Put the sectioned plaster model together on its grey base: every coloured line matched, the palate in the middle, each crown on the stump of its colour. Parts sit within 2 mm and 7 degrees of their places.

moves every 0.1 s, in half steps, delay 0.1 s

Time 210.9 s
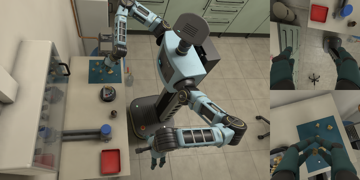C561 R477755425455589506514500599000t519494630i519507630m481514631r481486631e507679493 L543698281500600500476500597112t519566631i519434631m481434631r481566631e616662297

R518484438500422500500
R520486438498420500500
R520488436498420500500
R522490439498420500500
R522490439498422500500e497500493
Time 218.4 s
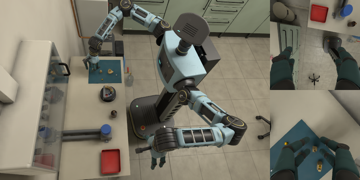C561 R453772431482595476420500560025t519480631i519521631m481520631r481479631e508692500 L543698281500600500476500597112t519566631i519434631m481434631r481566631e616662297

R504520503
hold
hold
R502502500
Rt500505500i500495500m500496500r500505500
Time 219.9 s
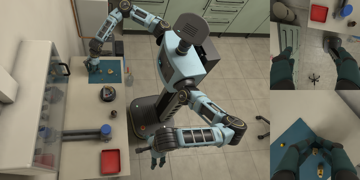C561 R453776431481595476420500560000t519493631i519508631m481516631r481485631e507693500 L543698281500600500476500597112t519566631i519434631m481434631r481566631e616662297

Rt500505498i500491496m500490497r500511497
Rt500503498i500494497m500493498r500507498
Rr500506498
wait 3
Ri500496498
R502498502
R502492502
R502482500t500502499i500496498
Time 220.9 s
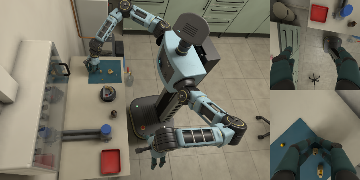C561 R453776431481595476420500560000t519494631i519507631m481514631r481487631e507693500 L543698281500600500476500597112t519566631i519434631m481434631r481566631e616662297

R507464495
R512446488
R525432470
R539426450e498462486
R553426425
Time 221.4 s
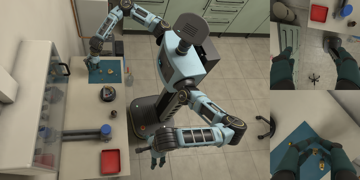C561 R455767428481595476420500560000t519494631i519507631m481514631r481487631e508691501 L543698281500600500476500597112t519566631i519434631m481434631r481566631e616662297

R563430409
R573440398
R578450393i500497498
R581460389e479466428
R581466388e481466418
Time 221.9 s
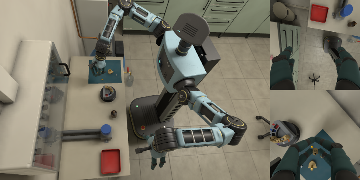C561 R467755410481595476420499560000t519494631i519507631m481514631r481487631e506683493 L543698281500600500476500597112t519566631i519434631m481434631r481566631e616662297

R583476388e482470410
R581484389e485476406
R575496397e487486407
R568508408e490494411
R554522430e493504428
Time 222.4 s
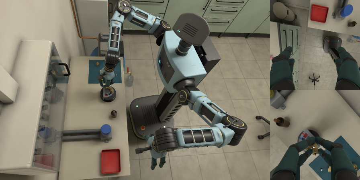C561 R482752388481595476420499560000t519494630i519507630m481514631r481487631e502677476 L543698281500600500476500597112t519566631i519434631m481434631r481566631e616662297

R538532451e494510446
R523534473
R512530490
hold
hold
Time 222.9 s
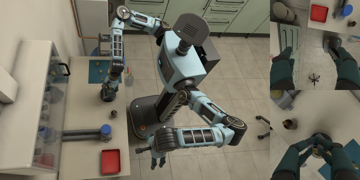C561 R488757379481595476420500560000t519494630i519507630m481514631r481487631e501679465 L543698281500600500476500597112t519566631i519434631m481434631r481566631e616662297

hold
R502500502
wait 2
R502504502
R502510502500498500500
R502514502
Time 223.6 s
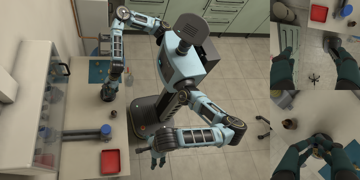C561 R488758379481595476420500560000t519494630i519507630m481514631r481487631e501679465 L543698281500600500476500597112t519566631i519434631m481434631r481566631e616662297

R502514502
R502512502
R502510502
R502508502
R502506502
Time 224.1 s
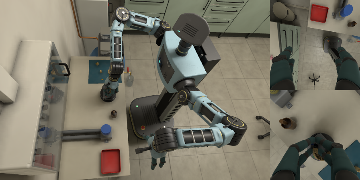C561 R488761379482595476420500560000t519494630i519507630m481514631r481487631e500681464 L543698281500600500476500597112t519566631i519434631m481434631r481566631e616662297

R502504502
hold
hold
R502500502
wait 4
R502502502
R502504502t500501499
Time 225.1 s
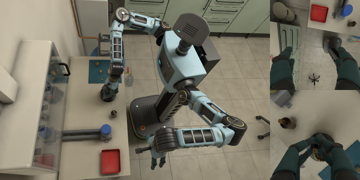C561 R488762379482595476420500560000t519494630i519507630m481514631r481487631e500681464 L543698281500600500476500597112t519566631i519434631m481434631r481566631e616662297

Rt500497500i500501500m500497499r500503499
Rt500490501i500509501m500502500r500497500
Rt500485501i500514501m500506500r500493500
R502500502m500506500r500493500
hold
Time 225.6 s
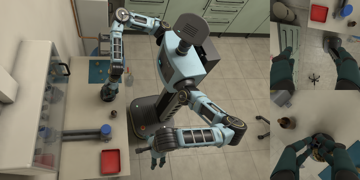C561 R488763379482595476420500560017t519483631i519516631m481518631r481483631e500681464 L543698281500600500476500597112t519566631i519434631m481434631r481566631e616662297

Rt500498500m500502500r500498500
hold
R502498502t500501500
R502492502
R502482502i500499500
R501470504
R499460508500496498500
